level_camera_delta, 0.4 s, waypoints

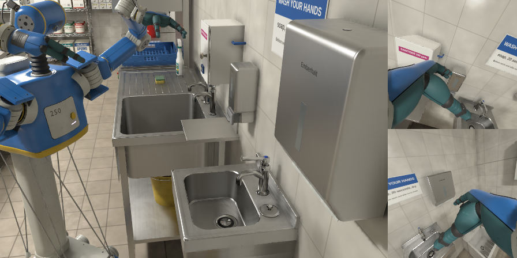R -302 227 867, 71 55 44, 61 -16 -78, 72, tips 15 -12 123, 16 105 124, 6 44 74. L -87 270 1394, 46 51 -73, -83 -5 -56, 96, tips 15 12 123, 21 -106 124, 4 -106 125. Base. Camera 1734, 0 44 90, 100 0 0

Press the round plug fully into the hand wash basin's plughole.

R504504492501500500500t500500500i500500500m500500500 L504501492501500500500 B600466500
